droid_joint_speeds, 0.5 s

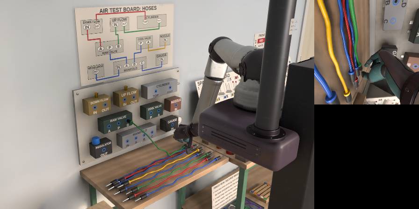R joints 34 92 10 81 -7 -47 -70, 581 -251 874, 27 -65 -71, 92 38 0, 8, tips 15 30 124, 15 63 125, 6 44 75, -10 41 66, -21 39 59. Torso joints 968. Base. Camera -405 790 1604, 71 -61 -35, -66 -75 0

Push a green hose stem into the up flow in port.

[-0.05, 0.02, 0.04, -0.10, 0.08, 0.07, -0.05, 0.91, 0.000, 0.000, 0.000, 0.000, 0.000, 0.000, 0.000, 0.000, 0.000, 0.000, 0.000, 0.000, 0.000, 0.000, 0.000, -0.003, 0.000, 0.000, 0.000]
